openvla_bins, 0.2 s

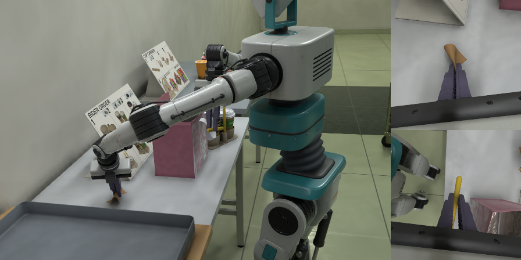R 59 -8 1578, -4 99 13, -95 -8 31, 10. L -275 221 1582, 1 66 76, 100 -7 4, 3. Base. Camera 775, -5 -93 -36

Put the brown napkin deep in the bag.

135 94 149 90 133 146 15 128 128 128 128 128 128 5 128 128 128
